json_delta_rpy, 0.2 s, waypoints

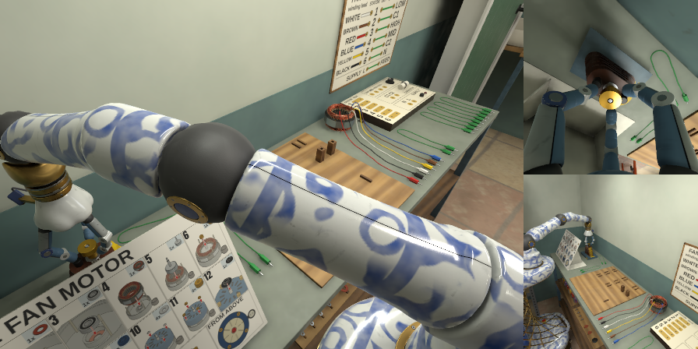R 683 157 144, -1 1 -100, -11 -99 -1, 41, tips 0 -29 146, 25 13 146, -24 15 147. Base. Camera 204 243 632, 44 -62 -65, -81 -58 0

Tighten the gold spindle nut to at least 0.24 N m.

{"arm": {"position": {"x": 0.2, "y": -0.2, "z": 0.1}, "thumb": {"thumb_x": 0.0, "thumb_y": 0.8, "thumb_z": -0.2}, "index": {"index_x": 0.7, "index_y": 0.8, "index_z": 0.0}, "middle": {"middle_x": -1.8, "middle_y": 0.3, "middle_z": 0.0}}, "base": {"forward": 0.0, "left": 0.1, "turn_left": 0.0}}
